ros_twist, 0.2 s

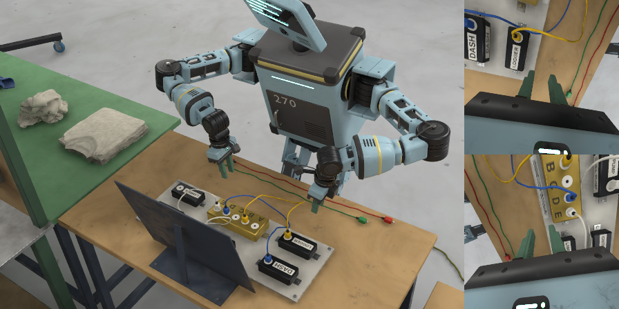R 437 -90 159, 0 14 -99, 100 -2 0, 29. L 427 261 159, -1 -17 -99, -100 -1 1, 29. Base. Camera 1569 840 1419, -61 -48 -63, -57 82 -8

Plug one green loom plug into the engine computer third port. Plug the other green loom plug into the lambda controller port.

right_twist: {linear: {x: -0.132, y: -0.147, z: -0.032}, angular: {x: -0.69, y: 0.00, z: -0.01}}
right_gripper: {position: 0.029}
left_twist: {linear: {x: -0.114, y: 0.056, z: -0.034}, angular: {x: 0.71, y: 0.04, z: 0.01}}
left_gripper: {position: 0.029}
cmd_vel: {linear: {x: 0.000, y: 0.000}, angular: {z: 0.00}}
